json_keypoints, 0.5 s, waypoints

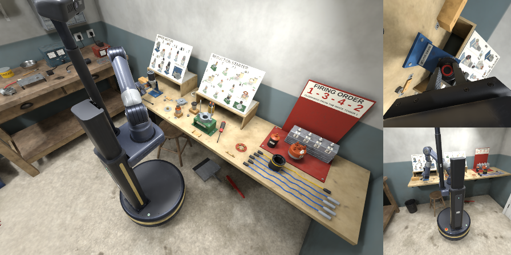R 433 388 933, 95 22 -24, 1 71 71, 30. Base. Camera -321 -719 1771, 53 44 -73, 63 -77 0
{"arm": {"points": [319.0, 361.1, 961.5, 432.3, 370.1, 915.4, 432.7, 405.7, 950.8]}, "base": [0.0, 0.0, 0.000]}

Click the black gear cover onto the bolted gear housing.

{"arm": {"points": [328.2, 360.8, 961.3, 441.6, 380.6, 925.9, 441.7, 394.9, 940.2]}, "base": [0.1, 0.0, 0.000]}
